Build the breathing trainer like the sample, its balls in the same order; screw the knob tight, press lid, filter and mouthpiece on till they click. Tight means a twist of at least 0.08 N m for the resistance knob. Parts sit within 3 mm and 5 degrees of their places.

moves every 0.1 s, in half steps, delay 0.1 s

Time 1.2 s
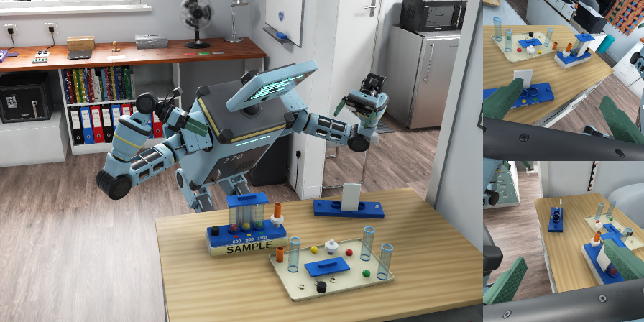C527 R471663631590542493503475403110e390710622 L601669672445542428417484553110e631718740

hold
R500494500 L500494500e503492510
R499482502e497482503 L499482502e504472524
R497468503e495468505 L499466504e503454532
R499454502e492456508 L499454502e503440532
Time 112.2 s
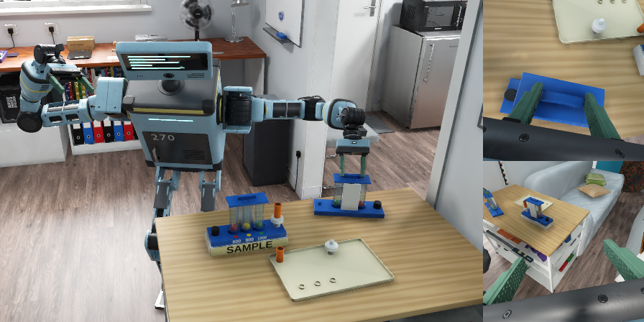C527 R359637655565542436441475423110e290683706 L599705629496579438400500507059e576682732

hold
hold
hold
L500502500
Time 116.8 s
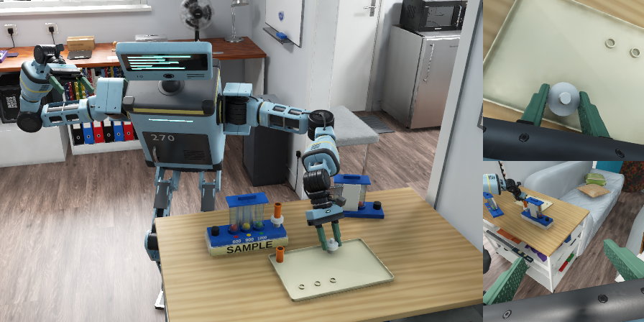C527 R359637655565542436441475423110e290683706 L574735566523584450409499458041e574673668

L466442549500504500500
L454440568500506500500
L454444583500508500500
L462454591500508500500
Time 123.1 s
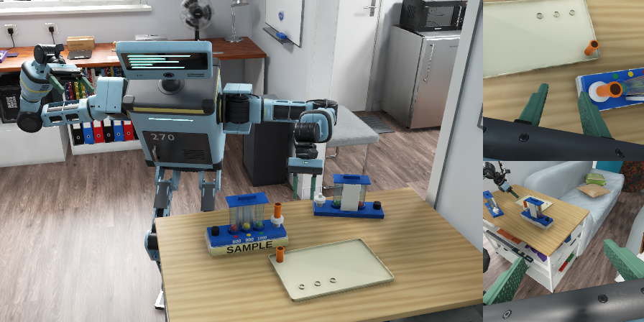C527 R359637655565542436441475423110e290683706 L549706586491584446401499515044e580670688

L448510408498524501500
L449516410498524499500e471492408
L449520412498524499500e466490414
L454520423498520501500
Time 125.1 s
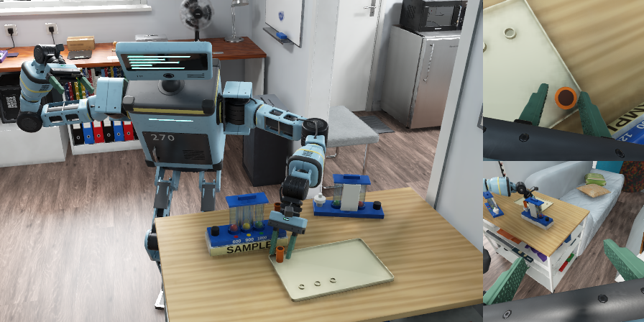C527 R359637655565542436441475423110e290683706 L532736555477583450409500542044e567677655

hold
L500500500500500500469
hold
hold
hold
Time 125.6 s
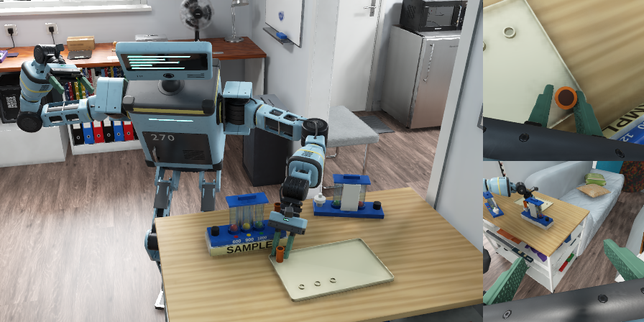C527 R359637655565542436441475423110e290683706 L532736555477583450409500542025e567677655

hold
hold
L500492500
L500482500
L500462500
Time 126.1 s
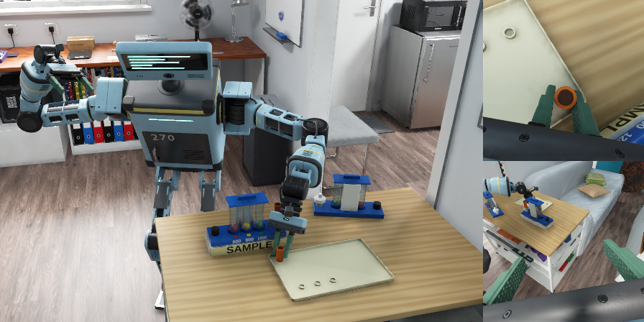C527 R359637655565542436441475423110e290683706 L531734555477583450409500542024e567677655

L501446502e503476503
L508428512
L517422531
L528438557
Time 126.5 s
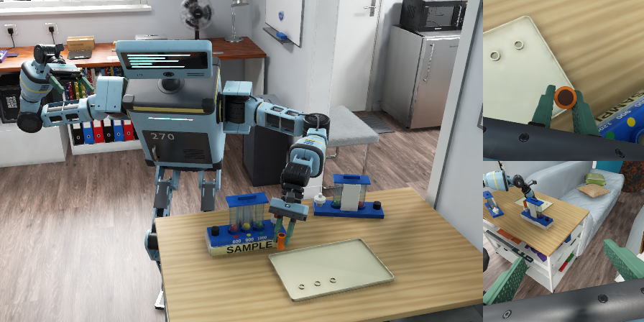C527 R359638655565542436441475423110e290683705 L532722557477583450409500542024e568672657

L539458576500498500500
L544474587500492500500
L545480589502486499500
L547488591502480499500
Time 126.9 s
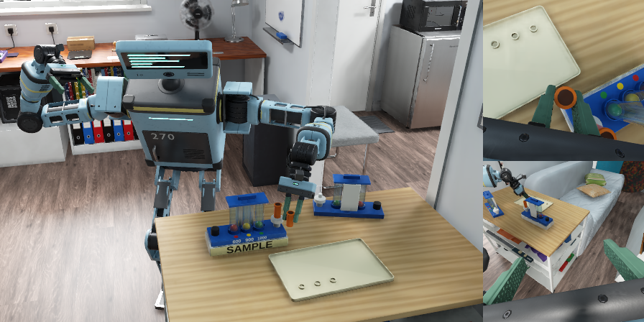C527 R359637655565542436441475423110e291683705 L541714574479583449408501538024e576670673

L549492590501474502500
L549496588501470502500e516510597
L549498588500468500500e512514596
L549498588500466500500e505514596
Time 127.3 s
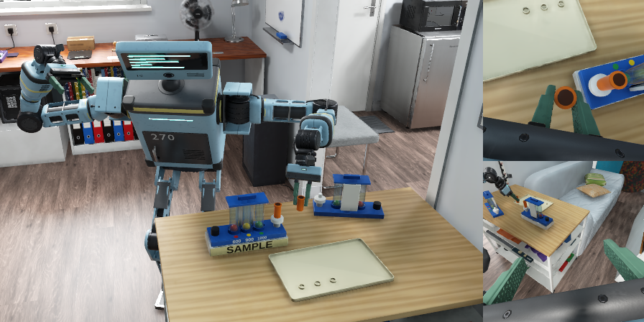C527 R359638655565542436441475423110e290683706 L551712594490583446402500519024e581671694

L548498586500464500500e500512591
L548500586502464499500
L548500586502466499500
L544502577502470499500
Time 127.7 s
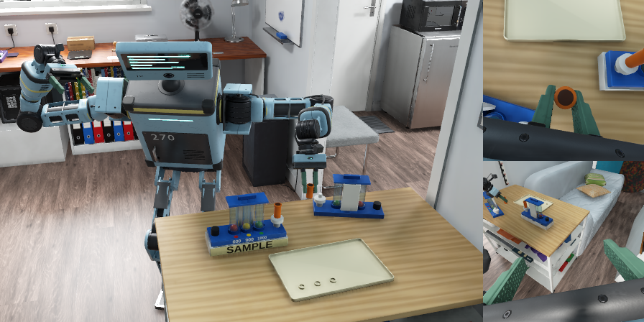C527 R359637655565542436441475423110e290683706 L562712613504583445400500492024e581674715

L536500565500474500500e483508567
L525500547500482500500e485510545
L514500529500490500500
L508500512500494500500
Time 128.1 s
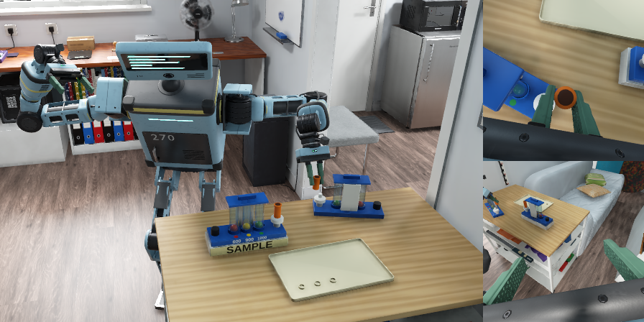C527 R359637656565542436441475423110e290683706 L568712626514583446403500475024e577675730

hold
hold
hold
hold
L508514508
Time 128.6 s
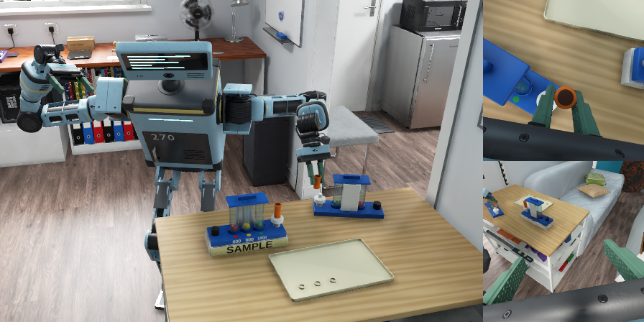C527 R359637655565542436441475423110e290683706 L569712627515583447404500473024e577675731

L519528516501502502500
L521530517
L518526514
L510524508
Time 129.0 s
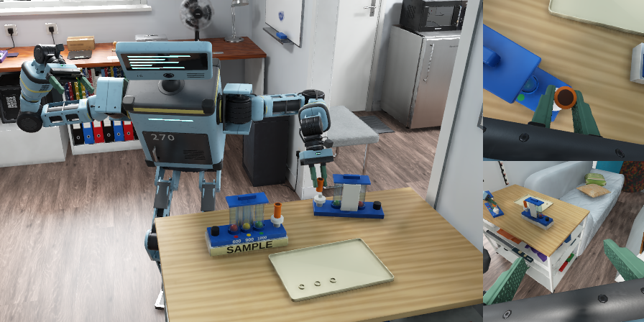C527 R359637656565542436441475423110e290683706 L573718630513583447403499474024e575676736

L503520503
L501518502e499510498
L500516500e499506498
L500512500501500502500e500500500
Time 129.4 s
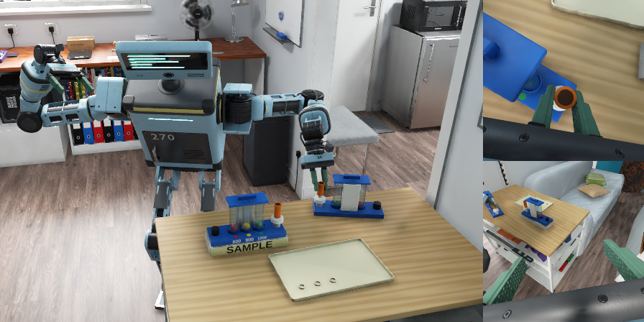C527 R359637656565542436441475423110e290683706 L574721631514583446403499474024e574676737

Le500502500
hold
hold
L498514501
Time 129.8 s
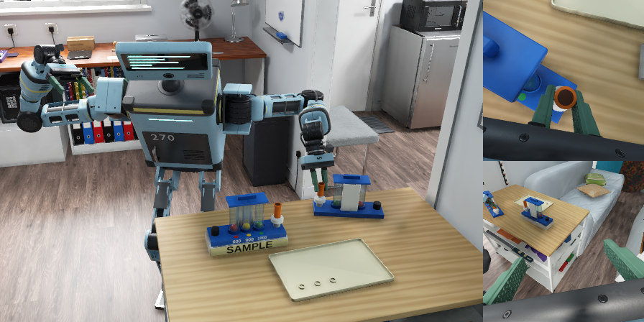C527 R359637656565542436441475423110e290683706 L574721631513583446403499474024e574677737

L498524501504500501500
L498528501
L498530501505500503500
L498534501
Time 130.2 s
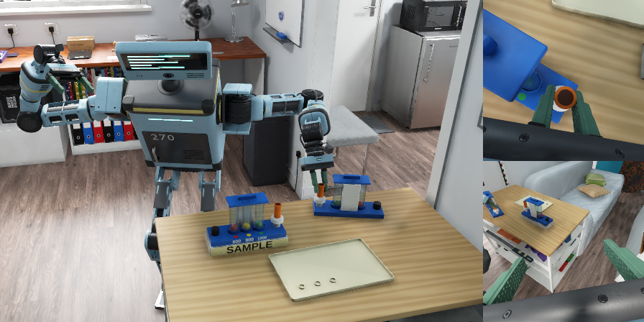C527 R358637656565542436441475423110e290683706 L574723631514583446403500474024e574676737

L498536501507500504500
hold
L499526502
L499516502505500503500
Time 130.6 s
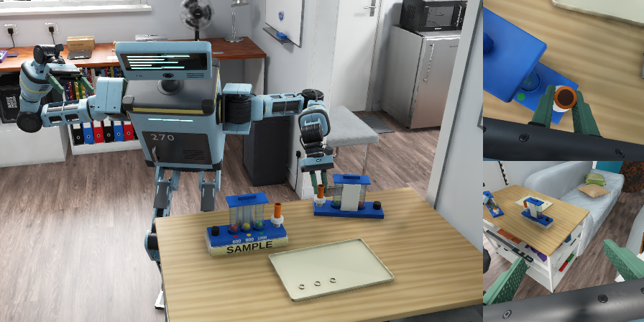C527 R358638656565542436441475423110e290683706 L574724631514583446403500474024e575676736

L499504502503500503500
L498496501
L498490501
L498490501500500500500
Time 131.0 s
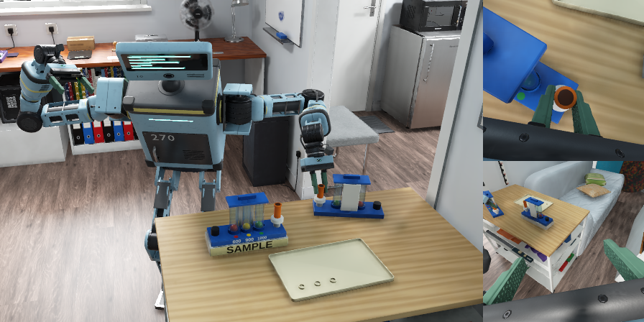C527 R359637655565542436441475423110e290683706 L574723631513584447403499474024e575676736

L500494500
hold
hold
L500504500
L500508500500500500510
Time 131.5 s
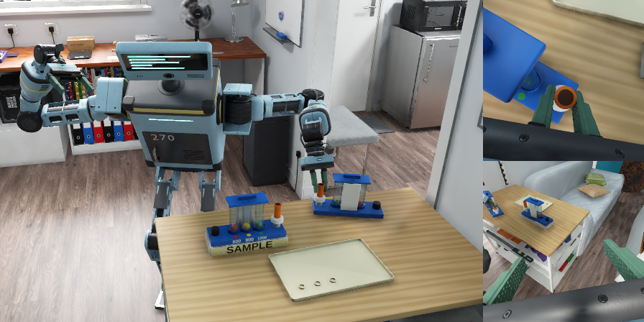C527 R359637655565542436441475423110e290683706 L573722631513584447403499474024e575676736

L500508500500500500509
hold
hold
L501496502
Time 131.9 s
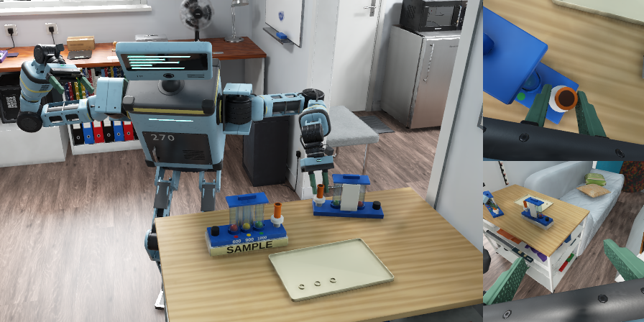C527 R359637655565542436441475423110e290683706 L574724631513584447403499474034e575676736

L498480509e495510514
L495462518
L493440527
L492424531500500500500
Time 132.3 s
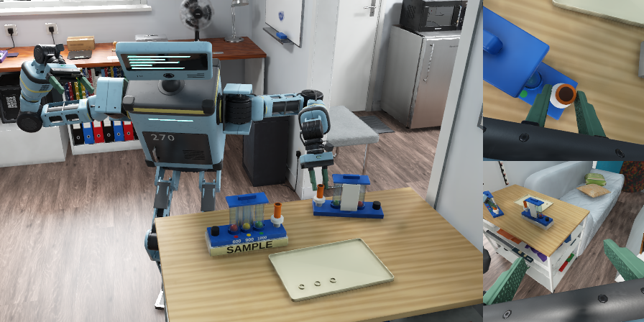C527 R359637655565542436441475423110e290683706 L573720633513584447403499474033e574677738

L492418531e489496522
L491420529e493504514
L492430525
L495444520500500500537
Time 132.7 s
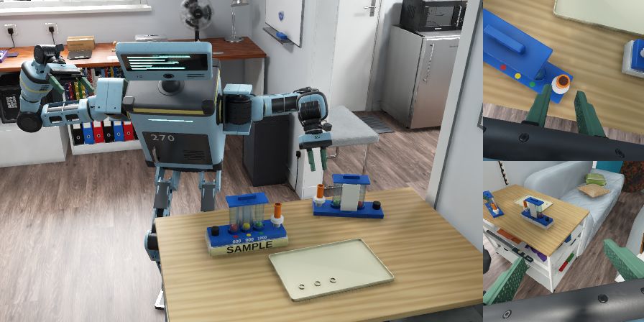C527 R359637656565542436441475423110e290683706 L571702640513584447403499474033e571676743

L498462515
L498476509
L499490504
hold
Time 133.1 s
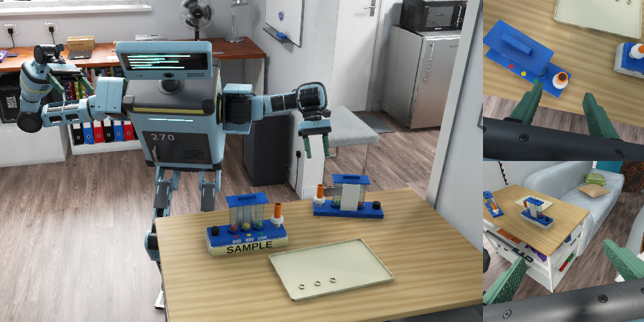C527 R359637656565542436441475423110e290683706 L570693643513584447403499474065e571675744

L500500500
hold
hold
hold
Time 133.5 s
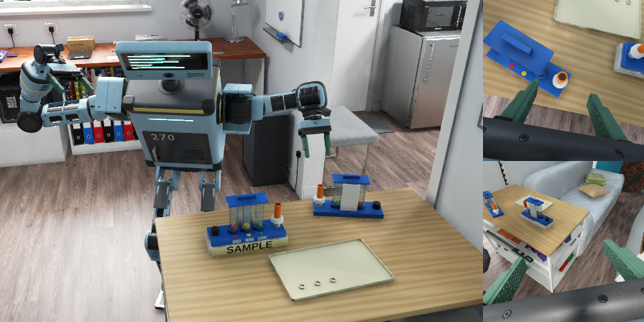C527 R359637655565542436441475423110e290683706 L570693643513584447403499474070e571675744

hold
hold
hold
hold
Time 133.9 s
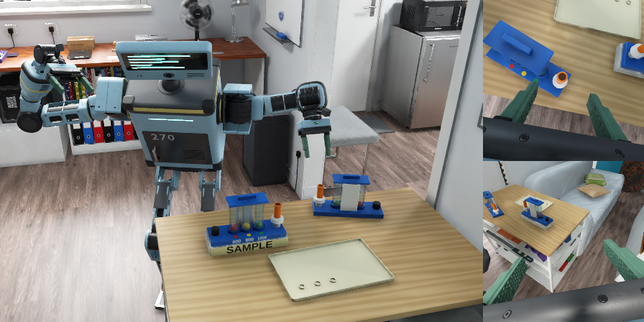C527 R359637655565542436441475423110e290683706 L570693643513584447403499474070e571675744

done
